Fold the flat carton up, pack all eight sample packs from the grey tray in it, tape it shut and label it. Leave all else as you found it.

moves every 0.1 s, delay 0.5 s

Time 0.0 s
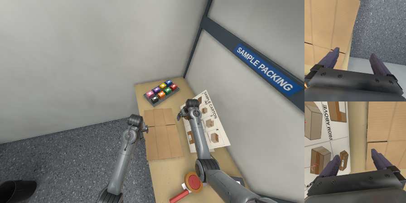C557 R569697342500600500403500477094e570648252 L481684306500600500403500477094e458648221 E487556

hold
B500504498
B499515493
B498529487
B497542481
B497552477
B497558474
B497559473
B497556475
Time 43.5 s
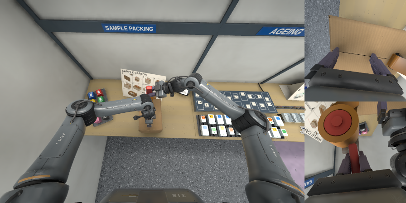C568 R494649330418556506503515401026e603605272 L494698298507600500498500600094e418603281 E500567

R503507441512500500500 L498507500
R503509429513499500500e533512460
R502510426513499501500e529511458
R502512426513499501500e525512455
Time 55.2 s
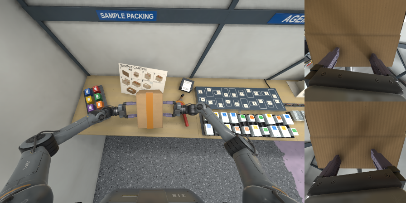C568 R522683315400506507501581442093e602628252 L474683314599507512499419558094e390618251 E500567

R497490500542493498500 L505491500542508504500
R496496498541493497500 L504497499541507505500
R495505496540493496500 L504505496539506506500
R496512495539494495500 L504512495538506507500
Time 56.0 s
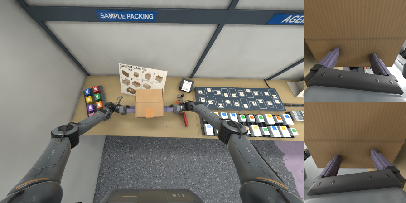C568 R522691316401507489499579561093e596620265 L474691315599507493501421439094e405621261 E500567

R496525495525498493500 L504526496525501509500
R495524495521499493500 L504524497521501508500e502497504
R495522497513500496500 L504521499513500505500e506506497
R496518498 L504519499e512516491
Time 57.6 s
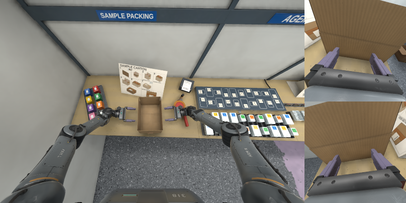C568 R530714312406534498498500600093e598623262 L466714311594534502502500400094e409625260 E500567

R513490495471518492500 L483486498478486512500e461444518
R513490492469519492478e533483488 L484486494476485513500e462448508
R513490491468519492500e528485487 L485484493475485513500e466455500
R514489492467519492491e524485489 L485483494475485513500e470464494
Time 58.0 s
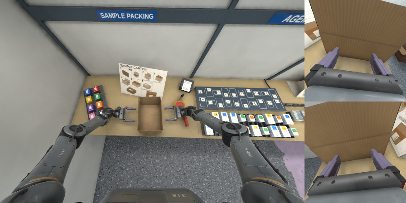C568 R530714312406535499500503600093e601621261 L467714311594535502503498400094e406621263 E500567

R514489492468519492500 L484482494477484514500e473471490
R514489492468519492490 L482482493479482514500e473477483
R515489490468520492500 L479482492481480515493e476479482
R516488490470522493488 L476482492483479516500
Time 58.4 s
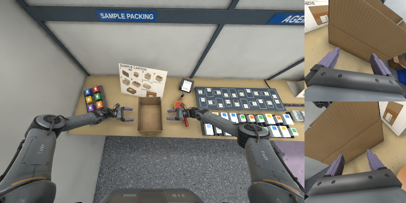C568 R536710309412547506529544585067e615613256 L460708309584553507528467410094e390599267 E500567

R519487489474526494500 L474481492486478517500
R523486488478530494488 L473482490488477517500
R526486487481533495500 L472481489489477518500
R527486487484534495488 L471481489490477518500
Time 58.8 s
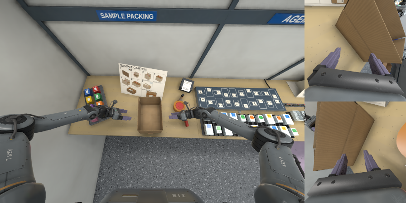C568 R542705305420560504556572542048e624607252 L453700306569572507558450436081e378588260 E500567

R527485487484535494500 L471480489490476518500
R527485487484535494488 L471481488489476518500
R528486487485535495500 L471480489489476519500e505483511
R528486486485534495500 L472479489490476519500
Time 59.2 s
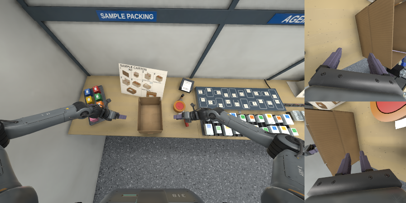C568 R552699300429570511569571486024e634601241 L441692302545588510587459472080e371578253 E500567

R519490490489524496500 L480485492493483513500
R507497496 L492495496496493506500
R500500499499502500500
R500500500
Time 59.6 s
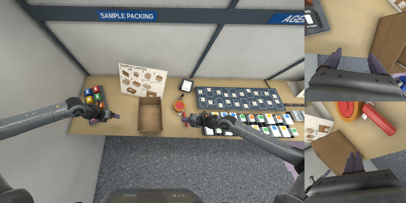C568 R564693295447580527553556437000e643592228 L428683297516598507598483511080e370571253 E500567

hold
hold
B502500499
B509501496
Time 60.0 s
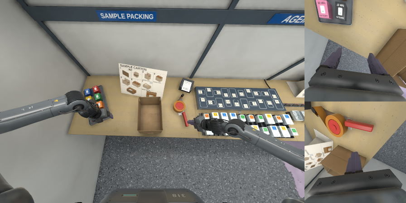C568 R571689291459586530535545418000e644588225 L421677294500600500595500531080e372569256 E500567

B521502489
B535503483
B546504477
L500499503 B554505473
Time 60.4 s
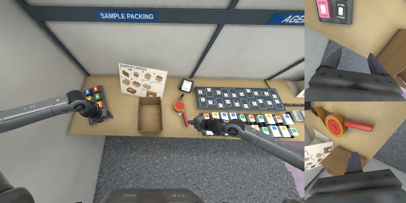C568 R571689291459586530534545417000e644589226 L421678294499600500595501531080e372569257 E500567

B559505471
B560505470
B558504471
B553504474
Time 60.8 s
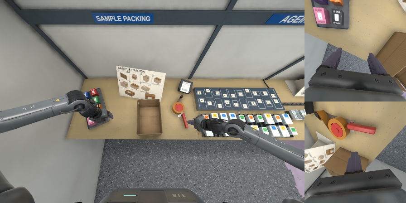C568 R571689291459586530534545417000e644588227 L421678293499600500595501530080e372569261 E500567

B545504478
B534503483
B521502489
B508501495
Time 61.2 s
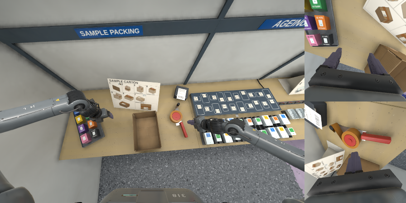C568 R571689291459586530534545418000e644589227 L421678294499600500595500530080e372569261 E500567

hold
hold
hold
hold
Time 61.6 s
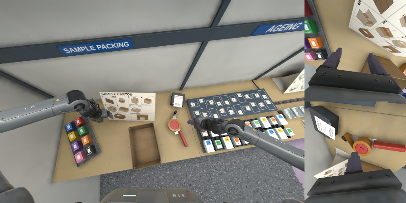C567 R571689291459586530534545418000e644589226 L421678294499600500595501530080e372569257 E500567

hold
hold
L477500498501488503500
L454501495502475506500
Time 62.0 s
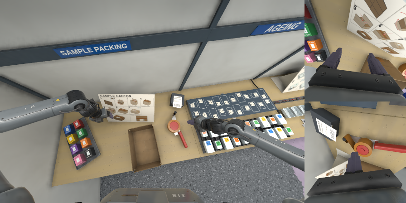C568 R571689291459586530534545417000e644589226 L421678294499600500595501530080e372569256 E500567

L445501493503471507500
L446501493503471507500
L447502493503471507500
L447503493502471507500e491499481
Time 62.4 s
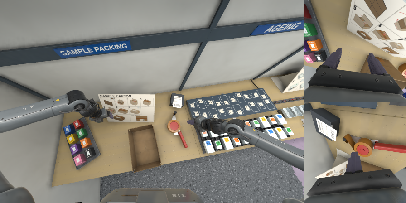C568 R571689291459586530534545418000e644589225 L417678294498600500593502537080e370569254 E500567

L447505493502471507500e493500484
L447507494503471507500e494501486
L447512491502471507500e497504491
L447514492502472507500e499504497
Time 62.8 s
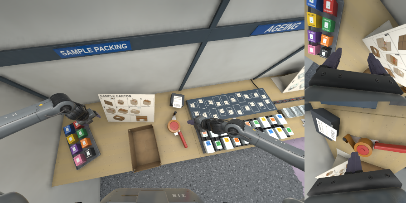C568 R571689291459586530534545418000e644589226 L393678291487599501567508574080e363570242 E500567

L447518493503471507500e501507501
L448520493503471507500e502511503
L448523491503472507500
L449524492503472507500
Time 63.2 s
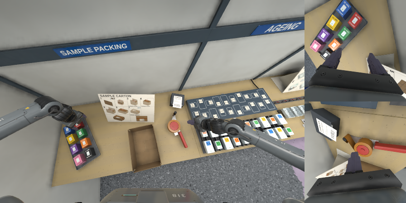C568 R571689291459586530534545418000e644588226 L370682287477597496527510596080e361570236 E500567

L451525493502473507500
L455528494502475506500
L470534496502483504500
L486536497501492502500
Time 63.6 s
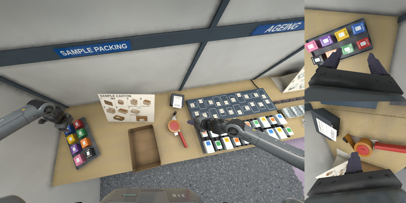C568 R571689291459586530534545418000e644588226 L346691284471595488481506598080e362575238 E500567

L497524499
L500509501
hold
hold
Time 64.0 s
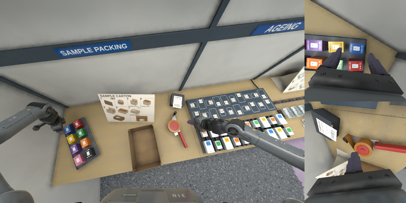C568 R571689291459586530534545418000e644588225 L327704281469593480447501585080e369586247 E500567

L499513501
L498525502
L500526501500501500500
L500519501
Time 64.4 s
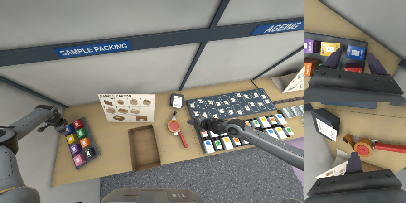C568 R571689291459586530534545418000e644588225 L326710281468593479446500584080e372591250 E500567

L499512500
L500507500501500500478
hold
hold
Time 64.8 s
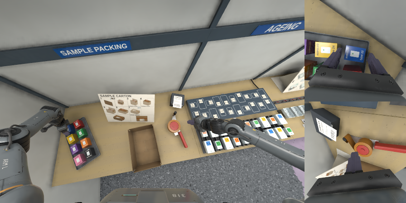C568 R571689291459586530534545418000e644588226 L325718281468593480446500584080e378600253 E500567

hold
L500500501
hold
L500496500
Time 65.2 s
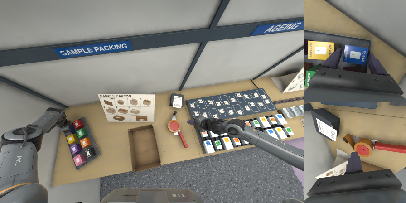C568 R571689291459586530534545418000e644588226 L325722281468593480446500584080e380603254 E500567

L500476500
L501455500500500500492e469452487
L507446500499503500500e469448480
L520450499499507499500
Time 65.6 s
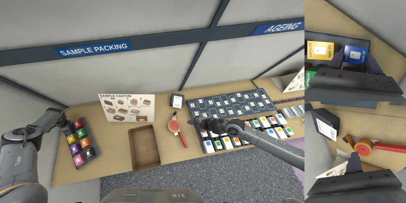C568 R571689291459586530534545418000e644588226 L325721281468593480446499584063e380604254 E500567

L540463499498513498500
L556474500498519497504
L564480501498522496500
L564481500498522496500
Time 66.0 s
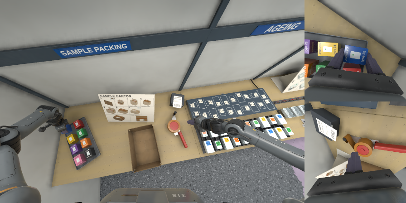C568 R570690291459586530534545418000e644589226 L327706281468593481448499585063e369587248 E500567

L564482500498522496500e499492499
L565482501497522496500
L565482501497522496500
L564482500498522496500
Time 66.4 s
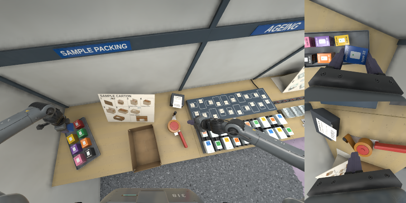C568 R571689291459586530534545418000e644589226 L349692281467594488472503596063e362576237 E500567

L564481500498522496500
L565481501498522496500e512495528
L565482501498522496500
L565483500498522497500e523492541
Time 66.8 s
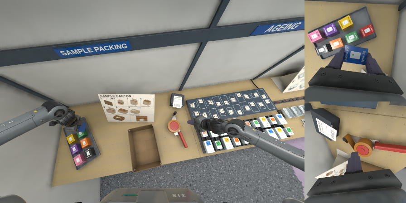C568 R571689291459586530534545418000e644588225 L377684282470595496506506600063e362573239 E500567

L566486497498522496500e530490544
L565490495498522496500e537485547
L565495491498522496500e543490547
L566499489498521496500
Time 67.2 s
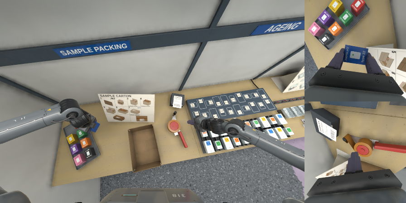C568 R571689291459586530534545418000e644588225 L406675282475597503539507592063e368572250 E500567

L566503485498521497500e556502542
L566504485498521496500e561498537
L567505486498521496500e561504531
L565505485498521496500e560512521
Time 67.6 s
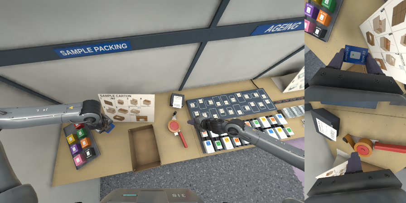C568 R571689291459586530534545418000e645588225 L435670280482598508568506573063e384566270 E500567

L566504485499521496500e560512516
L561503486499520496500e555510510
L537502491499512498500
L512501497499504499500
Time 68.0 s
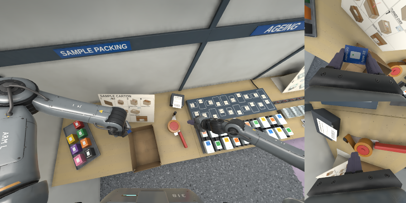C568 R571690291459586530534545418000e644589226 L464673273490599510588504547063e411569287 E500567

hold
hold
L501517501502500500500
L502535503505500500500
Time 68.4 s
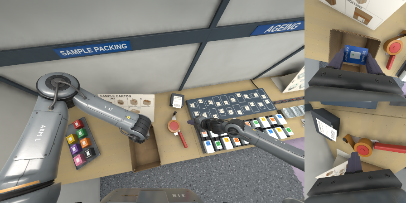C568 R571689291459586530534545417000e644588226 L488674267497599510598501522063e433572292 E500567

L505540505510500499500
L507538508514499498500
L508537510516499498500
L508537509516500499500
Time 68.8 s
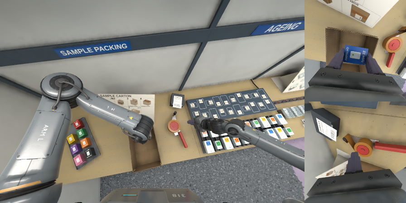C568 R571689291459586530534545418000e644588225 L489677268497599510598500521063e433575292 E500567

L506538506511500499500e510535488
L503539503505500499500e491538485
L499537502e483536484
L499532501e484528486
